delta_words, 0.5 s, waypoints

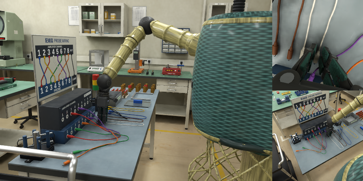R -191 464 1218, -5 100 0, -11 -1 -99, 19. Base. Camera 492, 1 22 97, 100 -3 0

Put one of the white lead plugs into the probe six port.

R down 10 tipaway 0 open 1 B500500500
